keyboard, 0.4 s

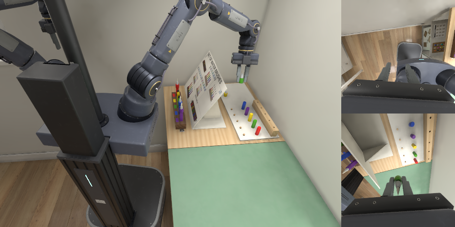R 328 519 817, -4 94 -33, 99 -1 -12, 21. L -516 383 913, 0 100 0, 99 0 -15, 40. Base. Camera 806, -1 67 74, 100 2 0

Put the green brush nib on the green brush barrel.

R> a90 r35 w4 i4 q33 j1 x10 L> a1 s1
